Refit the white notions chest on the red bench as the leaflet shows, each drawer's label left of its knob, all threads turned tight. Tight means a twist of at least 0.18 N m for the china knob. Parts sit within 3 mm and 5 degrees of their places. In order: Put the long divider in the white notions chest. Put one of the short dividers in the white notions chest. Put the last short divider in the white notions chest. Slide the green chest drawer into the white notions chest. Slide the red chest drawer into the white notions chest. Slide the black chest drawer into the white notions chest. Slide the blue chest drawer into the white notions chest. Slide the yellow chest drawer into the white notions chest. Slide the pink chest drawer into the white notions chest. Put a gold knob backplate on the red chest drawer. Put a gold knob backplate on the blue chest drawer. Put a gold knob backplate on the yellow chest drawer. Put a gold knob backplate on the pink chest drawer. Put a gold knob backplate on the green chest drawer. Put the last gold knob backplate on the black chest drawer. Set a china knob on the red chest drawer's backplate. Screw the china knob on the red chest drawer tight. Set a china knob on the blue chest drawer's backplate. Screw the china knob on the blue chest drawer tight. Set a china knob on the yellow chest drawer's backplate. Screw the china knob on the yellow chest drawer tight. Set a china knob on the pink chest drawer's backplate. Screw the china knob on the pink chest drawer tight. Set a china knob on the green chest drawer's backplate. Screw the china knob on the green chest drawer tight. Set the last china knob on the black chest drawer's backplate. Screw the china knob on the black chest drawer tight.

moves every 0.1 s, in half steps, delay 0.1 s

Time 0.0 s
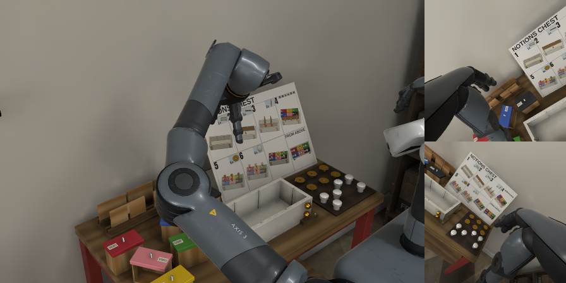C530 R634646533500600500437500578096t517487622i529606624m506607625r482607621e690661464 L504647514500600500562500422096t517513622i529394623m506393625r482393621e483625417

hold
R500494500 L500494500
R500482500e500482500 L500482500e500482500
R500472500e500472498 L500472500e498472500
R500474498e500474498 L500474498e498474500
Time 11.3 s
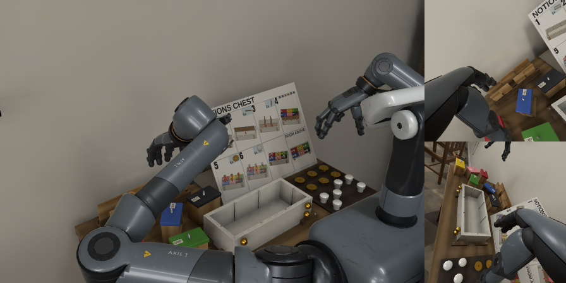C530 R591671555501600501400501495096t517487622i529606623m506607625r487541573e670655498 L474665499500600500560500420096t517513622i529394623m506393625r482393621e451647400

Rr500500496
Rr500500498 Lr500501500
Lr502518501
Lr504548490
Lr505562462
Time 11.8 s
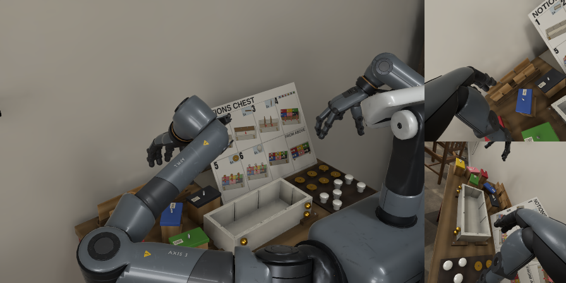C530 R591671555501600501400501495096t517487622i529606623m506607625r487540567e670655498 L474666499500600500560500420096t517513622i529394623m506393625r482398622e451647400

Lr503546450
Lr501518461
hold
Lr500501494
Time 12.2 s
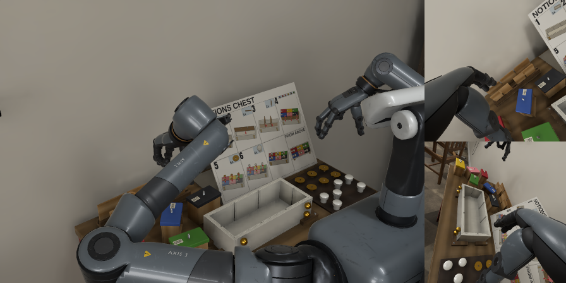C530 R591671555501600501400501495096t517487622i529606623m506607625r487540567e670655498 L474666499500600500560500420096t517513622i529394623m506393625r487461575e451647400

R500502500t500502501i500498501m500498500 L498500502t500498501i500502501m500502500r500499496
R500524498500500502500t500507502i499493501m500492500 L487514520t500493502i499507501m500508500
R500550496t500511502i499489501m500488500 L475530541500498500500t500489502i499511501m500512500r500499498
R500558498498500502500t500510501i499488500m500488500 L464542561t500490501i499512500m500512500
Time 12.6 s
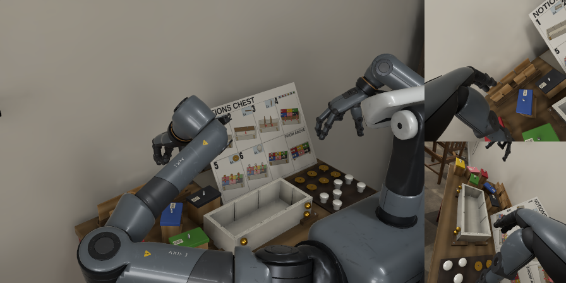C530 R591673554500600501400501495096t517490623i529603624m506604625r487540567e670656497 L473667500500600500560500420096t517511623i529397624m506396625r487460567e451647401

R500550502t500512500i499489500m500488500 L458548571t500488500i499511500m500512500
R500530500t500510500i499488500m500488500 L456550571502498502500t500490500i499512500m500512500
R500510498t500510500i499488500m500488500 L454548571t500490500i499512500m500512500
Rt500511500i499489500m500488500 L454548571502498500500t500488500i499512500m500512500
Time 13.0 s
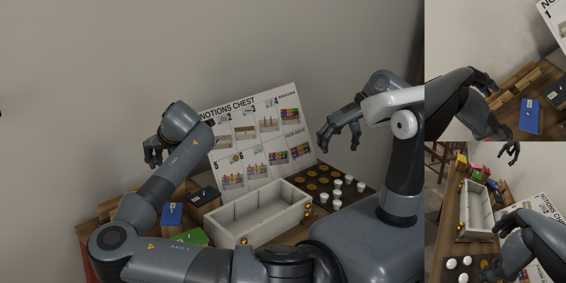C530 R591683554500600500400500495067t517504624i527587625m506588625r487540567e672661495 L465677515500600499562499421067t517496624i527413625m506412625r487460567e453653410

Rt500510500i500495500m500495500 L456548571t500490500i499512500m500512500
Rt500498500i500499500m500499500 L456550573502498502500t500491500i499511500m500512500
Rt500505499i500495499m500496499r500500499 L456550573502498502500t500491500i499505500m500505500
Rt500500499i500498500m500498500r500500501 L456548571t500491500i500504500m500505500
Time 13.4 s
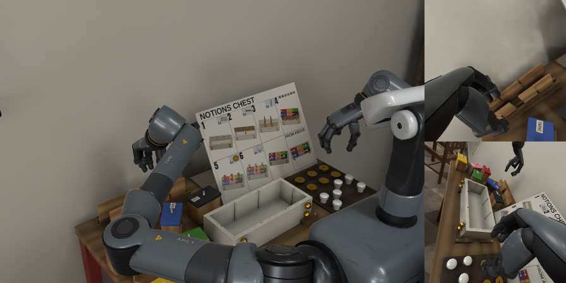C530 R591683554500600500400500495048t517514624i526578625m506579625r487540567e672661495 L455688530501600499563499422040t517484624i526428625m506427625r487460567e458657422

Rt500504500r500500501 L454548571502498502500t500495499i500505499m500504499r500500499
Rt500507500i500498500m500497500r500500499 L456550567t500499500i500502500m500502500r500500499
Rt500501500i500501500m500499500r500500499 L462550561502498500500t500498500i500501500m500501500r500500501
Rt499500500m500501500 L475548541t500489498i500504499m500504499r500500499
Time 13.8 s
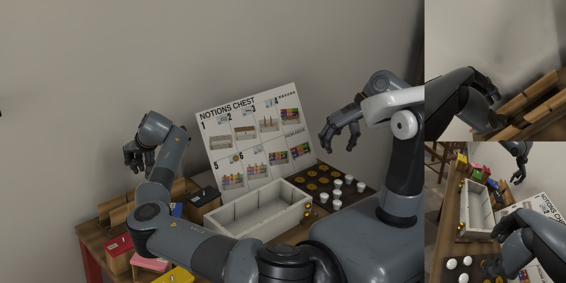C530 R591683554500600500400500495043t517517624i526575625m506576625r487540567e672661495 L445699546500600499563499423027t517476624i525433624m506432624r487460566e467660436

Rt500498500m500502500r500500501 L487542520t500498500i500500499m500501500r500500501
Rm500501500 L494526506i500498500m500499500
hold
L500500500
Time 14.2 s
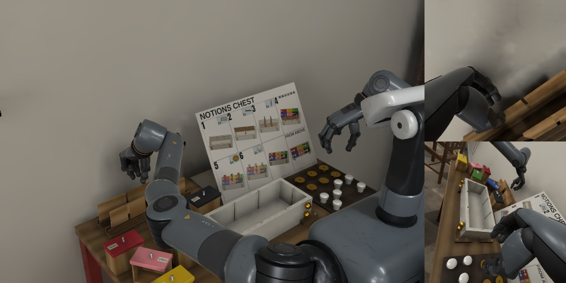C530 R591683554500600500400500495043t517517624i526576625m506577624r487540567e672661495 L442708552501600499564499423023t517473623i525433624m506433624r487460567e474662443

hold
L500502500
R500500500 L500520500e500504498
Re502494498 L500542498e502514498
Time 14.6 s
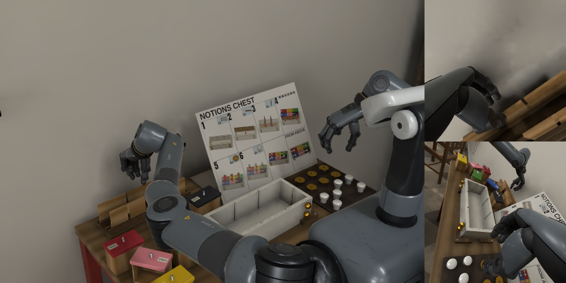C530 R591683554500600500400500495043t517517624i526577625m506577624r487540567e672661495 L442708552501600500564500423026t517474624i525432624m506432624r487460567e474662443

L500548498e504518500
L500544500
L502526500
hold
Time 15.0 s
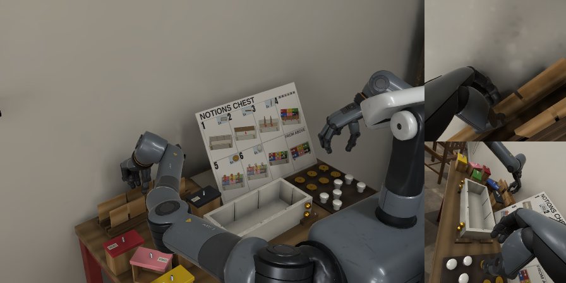C530 R591683554500600500400500495043t517517624i526577625m506577624r487540567e672660495 L442718552501600500564499423026t517474624i525432624m506432624r487460567e475665443

hold
L498500500500498500500
L498500500
hold
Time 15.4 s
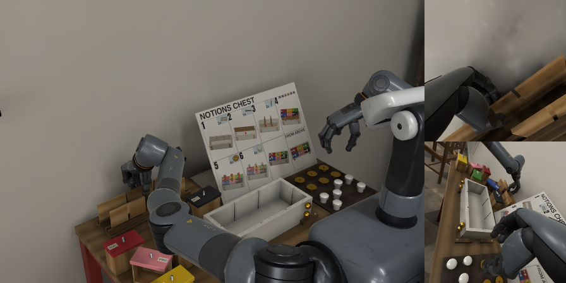C530 R591683554500600500400500495043t517517624i526577625m506577624r487540567e672660495 L442719552501600500564500424026t517474624i525432624m506432624r487460567e476666443

hold
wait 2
L498500498
hold
hold
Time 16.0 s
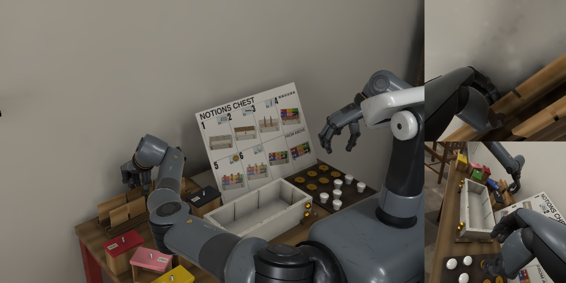C530 R591683554500600500400500495043t517517624i526577625m506577624r487540567e672660495 L442719551501600500565500424026t517474624i525432624m506432624r487460567e476666443

hold
Lt500494500i500504500m500504500
hold
Li500504500m500504500
Lt500495500i500504500m500505500
Lt500496500i500504500
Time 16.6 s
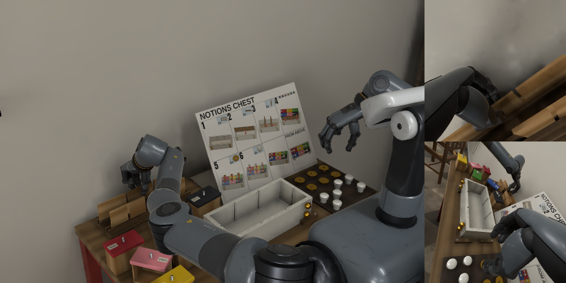C530 R591683554500600500400500495043t517517624i526577625m506577624r487540567e672660495 L442719551501600500565500424017t517469624i525436624m506436624r487460567e476666443

Lt500496500i500504500m500505500
Lt500495500i500504500m500505500
Lt500495500i500504500m500505500
Lt500495500i500504500m500505500
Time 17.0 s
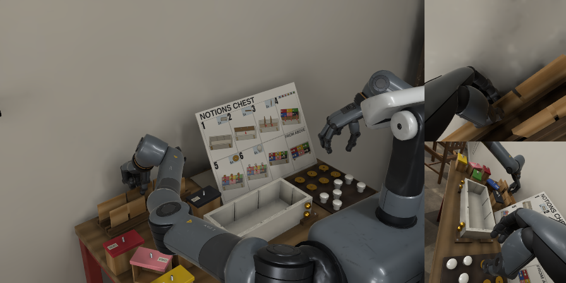C530 R591683554500600500400500495043t517517624i526577625m506577624r487540567e672660495 L442719551501600500565500424007t517464624i525440624m506442624r487460567e476666443

Lt500500499i500504500m500500499
Lt500500499i500505500m500499499
L500500500t500493498i500502499m500503499r500500499
Lt502480494i500506497m500509497r500500497
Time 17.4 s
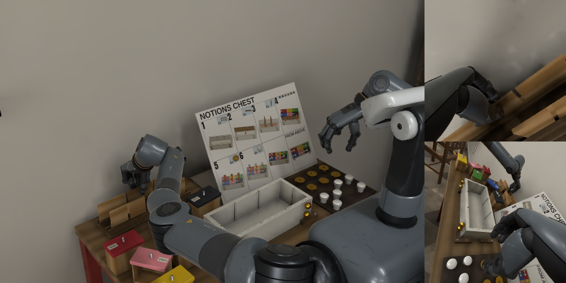C530 R591683554500600500400500495043t517517624i526577625m506577624r487540567e672660495 L442719551501600500565500424004t517464624i524444625m506443624r487460567e476666443

Lt503471488i499511495m500513494
Lt504470486i499514494m500515492r500500497
Lr500500497
Lr500500497
